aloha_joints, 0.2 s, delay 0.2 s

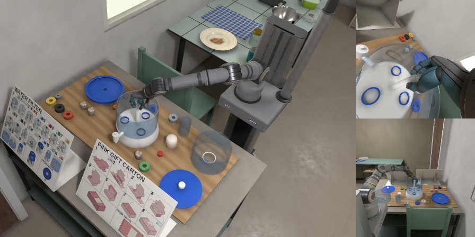R joints 2 61 -49 62 13 49 55, 546 -342 194, -1 1 -100, 7 -100 -1, 21, tips 12 22 105, 20 56 106, 6 56 105. Torso joints 579. Base. Camera 1314 358 1317, -57 -34 -75, -62 78 11
[0.038, 1.071, -0.859, 1.079, 0.228, 0.850, 0.963, 0.27, 0.012, 0.022, 0.105, 0.020, 0.056, 0.106, 0.006, 0.056, 0.105, 0.579, 0.000, 0.000, 0.000]

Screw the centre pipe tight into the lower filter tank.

[0.538, 0.756, -0.154, 1.343, 0.299, 0.424, -0.261, 0.31, 0.013, 0.021, 0.105, 0.020, 0.058, 0.106, 0.006, 0.058, 0.105, 0.579, 0.000, 0.000, 0.000]
